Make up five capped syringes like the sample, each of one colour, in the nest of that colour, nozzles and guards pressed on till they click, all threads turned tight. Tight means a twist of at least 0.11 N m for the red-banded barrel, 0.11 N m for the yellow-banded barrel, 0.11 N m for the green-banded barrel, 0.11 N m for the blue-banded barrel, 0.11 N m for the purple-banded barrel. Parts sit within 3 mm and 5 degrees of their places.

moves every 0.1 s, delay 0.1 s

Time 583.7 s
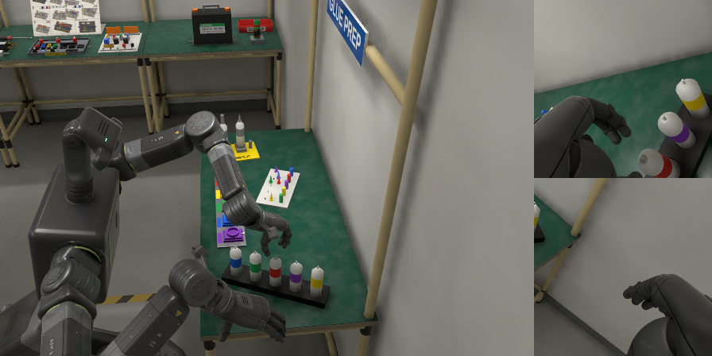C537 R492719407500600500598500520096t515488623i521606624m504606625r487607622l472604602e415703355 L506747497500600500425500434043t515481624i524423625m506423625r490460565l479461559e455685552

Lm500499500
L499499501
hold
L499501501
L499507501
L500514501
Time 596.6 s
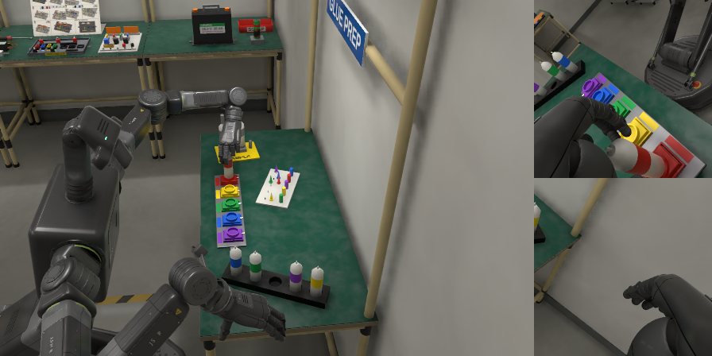C537 R492719407500600500598500520096t515488623i521606624m504606625r487607622l472604602e415703355 L463757626500600500499500600044t516483624i524423625m506424626r490459566l479460559e394704624

L500498499500443499500
L500498498500443499500
L500498498500444499500
L500498499500445499500
L500499499500447500500
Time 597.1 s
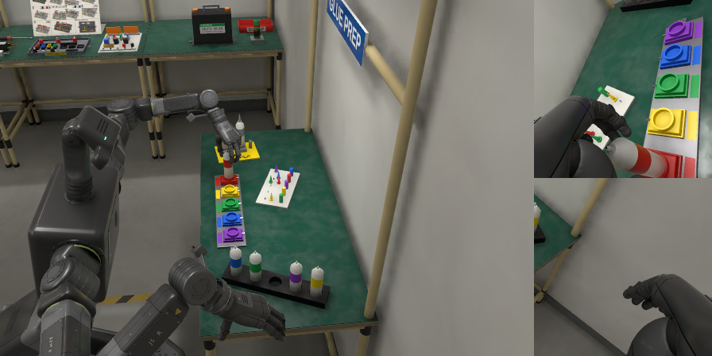C537 R492719407500600500598500520096t515488623i521606624m504606625r487607622l472604602e415703355 L463757626500600501417499556044t516483624i524423625m506424626r490459566l478461560e368715625

L500499499500449500500e478513495
L501499499500450500500
L501499499500449499500
L501499500500450500500
L501499500500448500500
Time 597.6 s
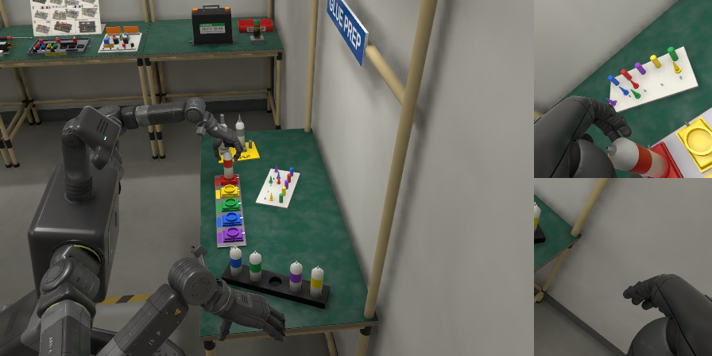C537 R492719407500600500598500520096t515488623i521606624m504606625r487607622l472604602e415703355 L463757626499600501402499481044t516483624i524423625m506424626r490459566l478461560e362718624

L501499500500446500500
L501499501501445500500
L501499501501443500500
L501499501500443501500e553479501
L500500500500443501500e555477496
